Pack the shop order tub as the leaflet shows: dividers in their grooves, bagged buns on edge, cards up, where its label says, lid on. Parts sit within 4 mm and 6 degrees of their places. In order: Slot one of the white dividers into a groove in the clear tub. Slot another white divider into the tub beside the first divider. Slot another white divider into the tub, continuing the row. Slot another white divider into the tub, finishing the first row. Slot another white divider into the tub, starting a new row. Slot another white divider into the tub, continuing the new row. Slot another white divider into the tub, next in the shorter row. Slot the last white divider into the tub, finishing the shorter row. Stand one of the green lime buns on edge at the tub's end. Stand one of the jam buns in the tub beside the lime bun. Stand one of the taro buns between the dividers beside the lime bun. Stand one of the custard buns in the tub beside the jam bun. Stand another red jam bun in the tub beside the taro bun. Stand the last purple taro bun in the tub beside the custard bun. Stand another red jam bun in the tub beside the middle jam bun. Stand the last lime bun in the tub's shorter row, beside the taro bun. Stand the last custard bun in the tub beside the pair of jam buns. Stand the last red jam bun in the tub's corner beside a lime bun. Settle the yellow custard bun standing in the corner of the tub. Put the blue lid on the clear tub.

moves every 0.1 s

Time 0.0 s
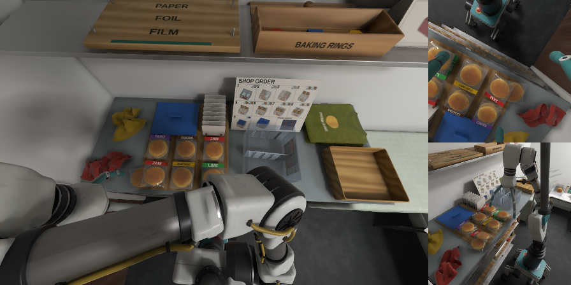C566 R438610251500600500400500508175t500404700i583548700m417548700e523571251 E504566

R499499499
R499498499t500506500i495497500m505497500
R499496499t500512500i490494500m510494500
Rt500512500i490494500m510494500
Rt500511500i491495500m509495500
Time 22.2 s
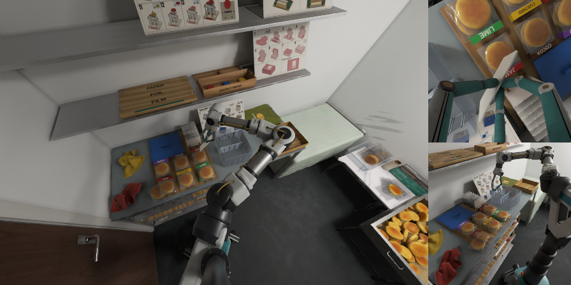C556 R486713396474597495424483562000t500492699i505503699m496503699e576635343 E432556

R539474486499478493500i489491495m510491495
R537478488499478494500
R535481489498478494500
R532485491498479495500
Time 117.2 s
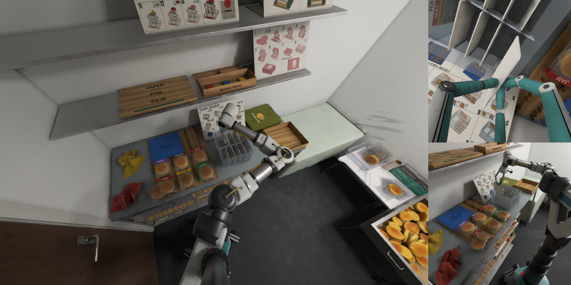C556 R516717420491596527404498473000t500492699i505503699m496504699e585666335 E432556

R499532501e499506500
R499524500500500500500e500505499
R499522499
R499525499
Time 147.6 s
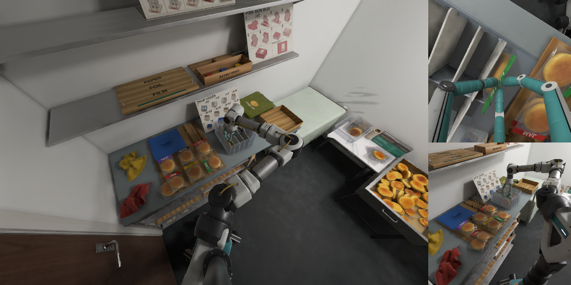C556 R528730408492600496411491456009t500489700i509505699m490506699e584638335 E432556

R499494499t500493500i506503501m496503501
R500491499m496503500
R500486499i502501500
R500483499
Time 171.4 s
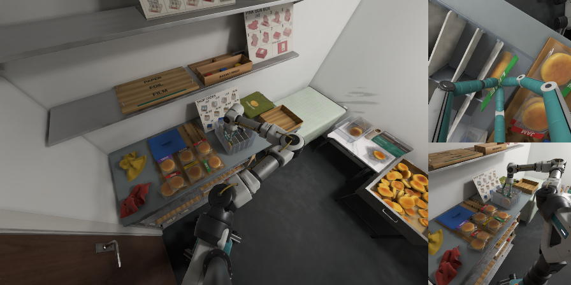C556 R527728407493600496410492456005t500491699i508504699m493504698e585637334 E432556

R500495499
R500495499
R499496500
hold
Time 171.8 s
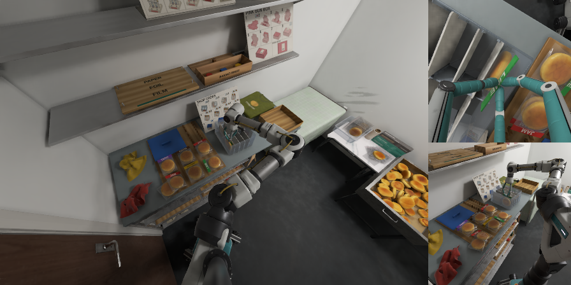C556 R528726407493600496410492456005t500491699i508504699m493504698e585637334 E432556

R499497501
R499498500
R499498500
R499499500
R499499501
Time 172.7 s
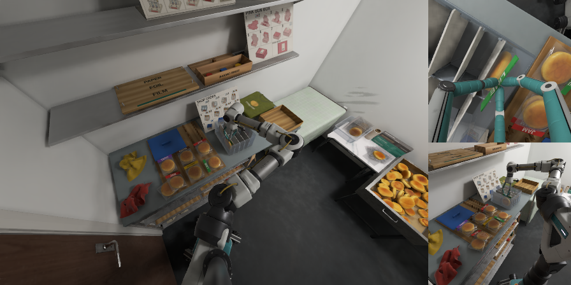C556 R527726408493600496410492456005t500491699i508504699m493504698e584637335 E432556

hold
hold
hold
hold
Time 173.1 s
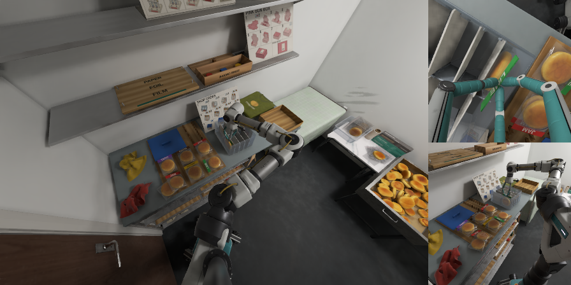C556 R527726408493600496410492456005t500491699i508504699m493504698e584637335 E432556

hold
hold
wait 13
R499499499
R499500500500499500500
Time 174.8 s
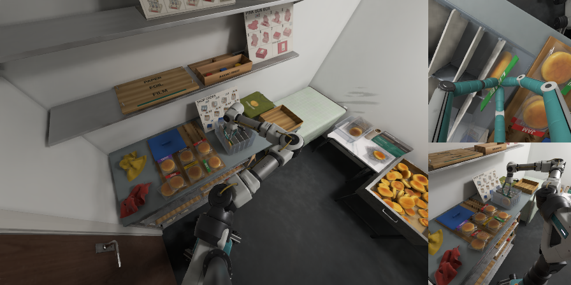C556 R527726408493600496410492456005t500491699i508504699m493505698e584637335 E432556

R499502500
R499504500
R499505500
R499505500
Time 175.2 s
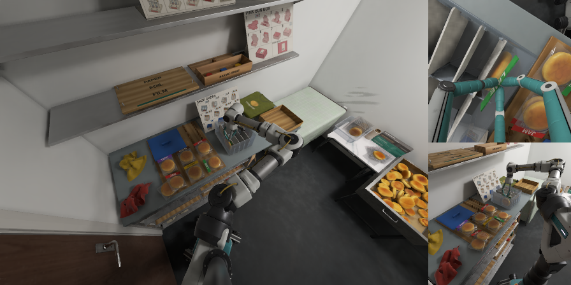C556 R527728409492600496411491456005t500491699i508504699m493505698e584637336 E432556

R499504499
hold
hold
hold
hold
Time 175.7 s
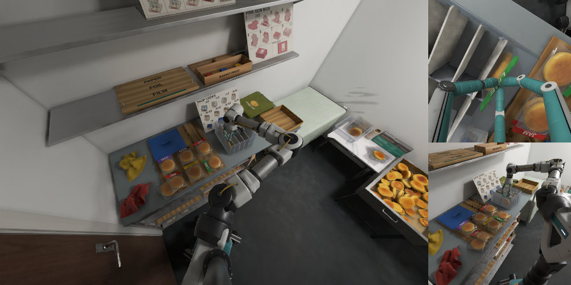C556 R527729409493600496411492456005t500491699i508504699m493505698e584637336 E432556

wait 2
Rt500501499m500499500
R499497499t500497500i502501500m497501501
R499496499t500494500i505503500m494503501
R500494499t500493501i506504501m494504501
R500490499
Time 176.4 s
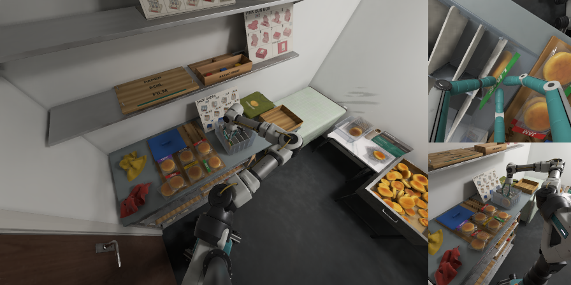C556 R527728409493600496411492456015t500485699i512507699m488507699e584637336 E432556

R500486499m497502500
R500482499i501500500
R500481499
R500486500
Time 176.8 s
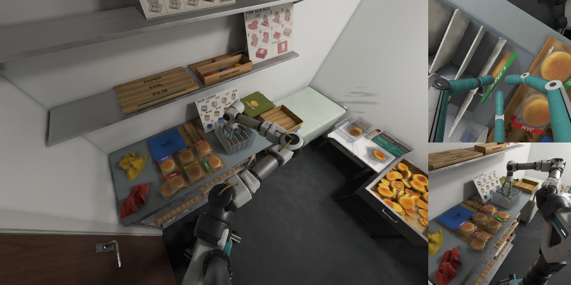C556 R527724409493600496411492456020t500483700i514508700m485509699e584636335 E432556

hold
hold
R499498499
hold
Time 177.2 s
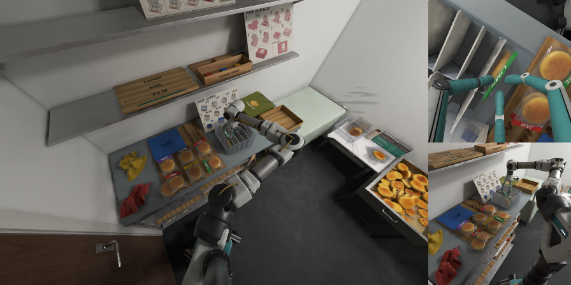C556 R528722409493600496411492456020t500483700i514508700m485509699e584636335 E432556

hold
R498488499500501500500t500495500i505503500m496502500e498504504
R496479499499503499500t500489500i509506500m491505500
R492477499497507498500t500485500i513508500m487508500
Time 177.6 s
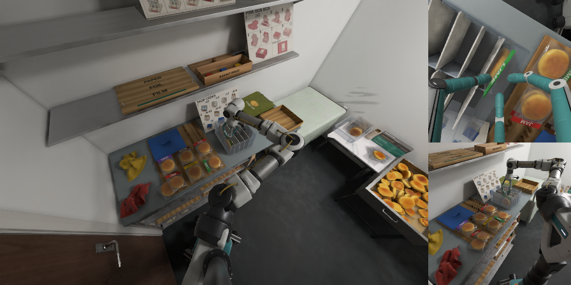C556 R527718409493600496410492457036t500475700i521512700m479512699e584636335 E432556

R487484499495512496500t500483500i515508500m485509500
R482493500494516495500t500483500i515509500m485509500
R478499501494519494500t500483500i515509500m485508500
R477503501493521493500t500483500i515509500m485509500
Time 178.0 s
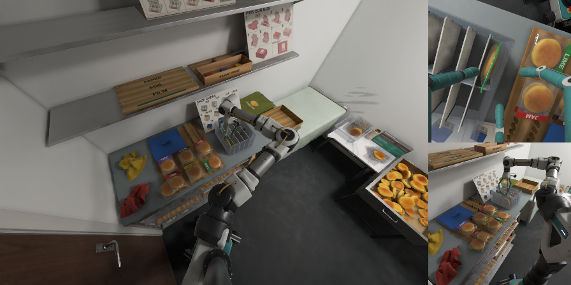C556 R521715409497599490403495476080t500453700i540523700m460523699e579635341 E432556

R476504501493522492500t500484500i515509500m484509500
R475505501494522491500t500484500i515509500m484509500
R474507501494522491500t500484500i515509500m485509500
R473508501495521491500t500483500i515508500m485508500
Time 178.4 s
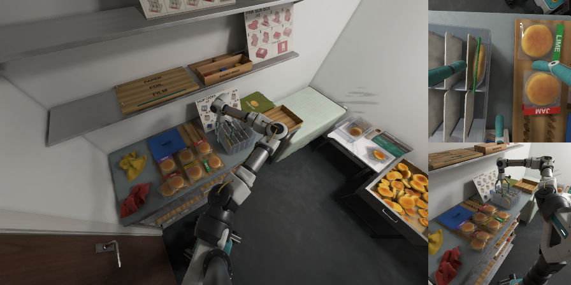C556 R514718409504598482400504502126t500431700i559535700m440535700e571635350 E432556

R473509501495521491500t500483500i515508500m485508500
R472510501496521490500t500483499i515508499m485508499
R471510501496522490500
R470511502496522489500m495503500
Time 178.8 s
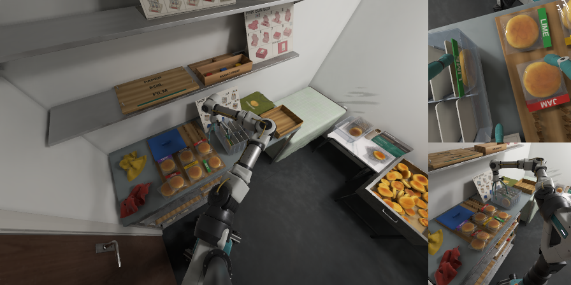C556 R504721410509596475405516527164t500411699i576544699m423544699e561639358 E432556

R469513502497521489500i502501500
R468514502497521489500
R468515502497520489500
R467516502498520488500
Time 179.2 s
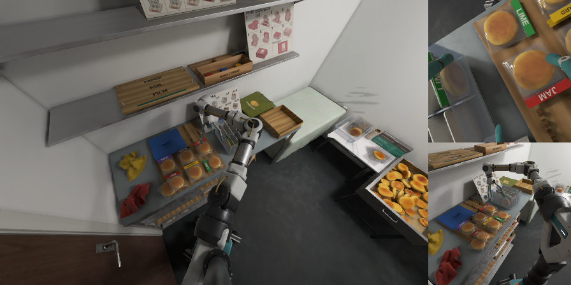C556 R494726411515593467417530548166t500411699i578545699m422544700e549647366 E432556

R466517502498520487500
R465518502499520487500
R465519502499520487500
R465519502499519487500
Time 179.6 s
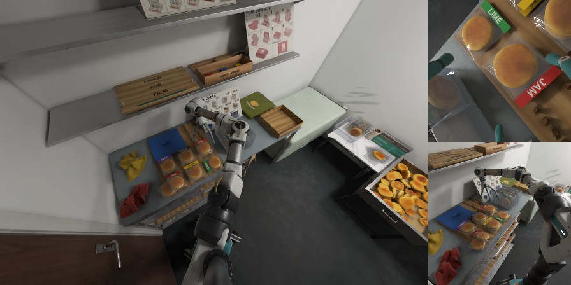C556 R483733412521590461437543565166t500411699i578545699m422544700e534658372 E432556

R466519502500518487500
R471516501500515489500e452522506
R478512500501512491500e460517504
R488505500e475508502
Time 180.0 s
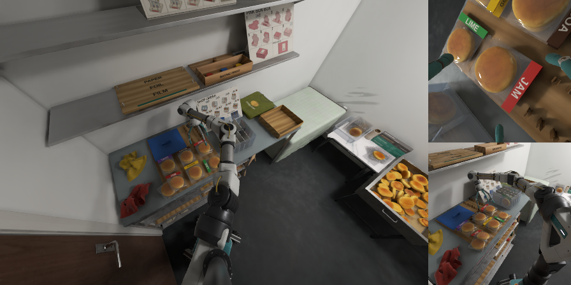C556 R473739412525587456455550574166t500411699i577545699m422544700e519666375 E432556

Re486506501
hold
R500498498500500500500
hold
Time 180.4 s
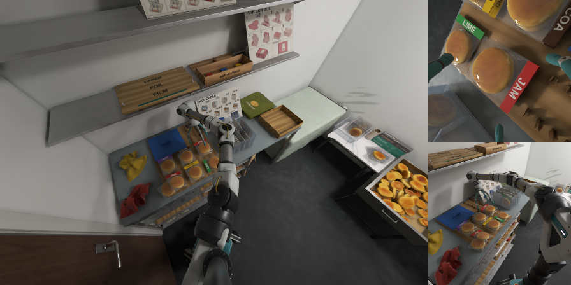C556 R473739413525586456457550575166t500411699i577545699m422544700e517667375 E432556

R500499498
hold
R501506498501499500500t500506500i495497500m505498500
R501519498501497500500t500512500i490494500m510495500
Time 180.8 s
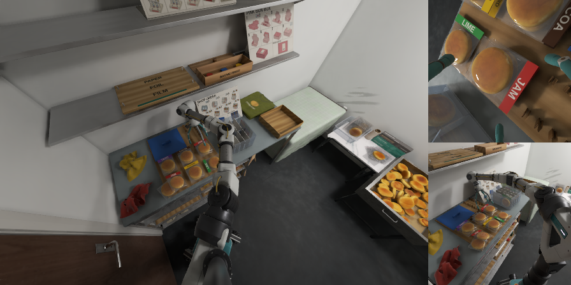C556 R472739413525586456457550575163t500413699i576544700m424544700e517667375 E432556

R500528498t500513500i490494500m510494500
R500527498500497500500t500513500i490494500m509494500
R500519498t500513500i490494500m510494500
R501510499t500513500i490494500m510494500
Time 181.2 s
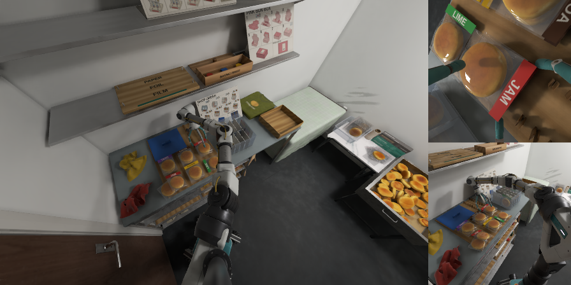C556 R473749413527586457454551573124t500433699i560534700m439535700e515670375 E432556

R500504499t500513500i490494500m510495500
R500499500t500513500i489494500m510494500
R499497500t500512500i489494500m510494500
R500494500t500512500i489494500m510494500
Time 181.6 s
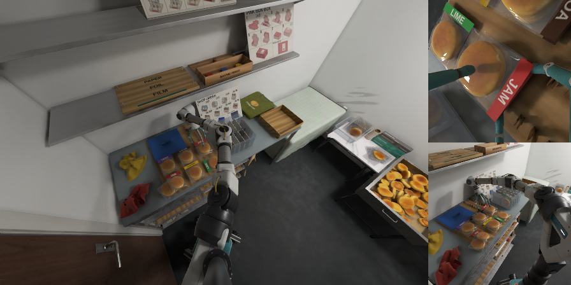C556 R472749413527586457454550573094t500450699i547527699m452528700e514671375 E432556

R500494499t500512500i490494500m510494500
R500493499t500512500i490494500m510494500
R500494499t500512500i490494500m510494500
R500495499t500512500i490494500m511494500
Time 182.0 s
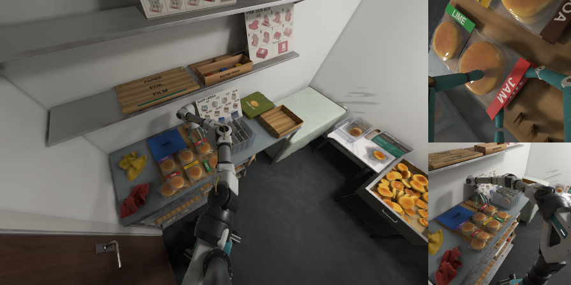C556 R472748414527586457454550573064t500466699i534520700m464520700e513670375 E432556

R500496499t500512500i490494500m511494500
Rt500512500i489494500m511494500
R499498499t500512500i489494500m511494500
R499499500t500512500i489494500m511494500
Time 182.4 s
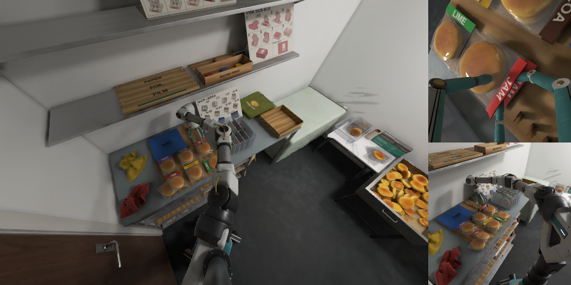C556 R472747414527586457454550573034t500481700i522513700m477513700e513670375 E432556

R499499500t500512500i489494500m511493500
Rt500506500i489493500m511493500
R500499499t500507499i490493499m511493499
Rt500508498i493495497m507495497
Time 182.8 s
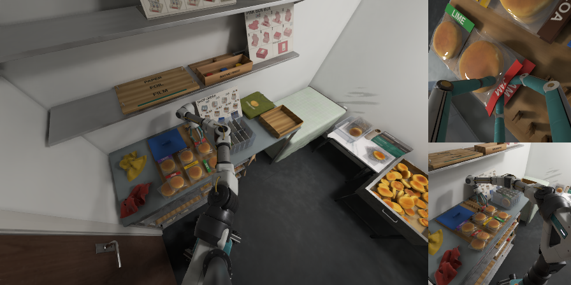C556 R471748415527586457454550573015t500487700i512507701m488508701e512671375 E432556

Rt500510498i493496497m507496497
Rt500508498
R502494496m505497498
R503485494i495496498
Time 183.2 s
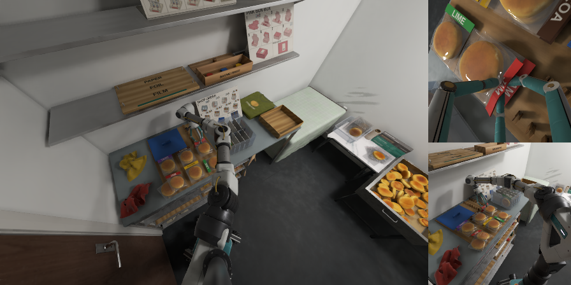C556 R471747414527586457454550573009t500492699i510507699m490507699e512671375 E432556

R506473491502501502500m504496498
R509462487503501505500
R513458482504501509500
R516459478506501514500
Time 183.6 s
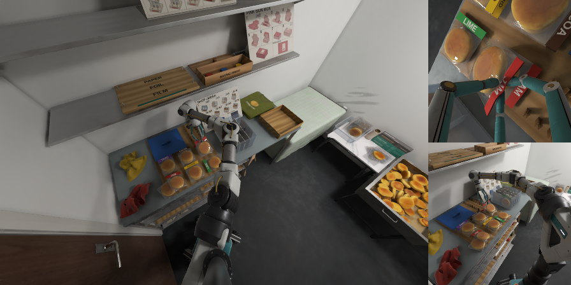C556 R474736410521590461451544575009t500492699i510508699m490507699e523664374 E432556

R517463476507501518500
R519465474508501520500
R520465475508500522500
R521463478509498522500e566458465
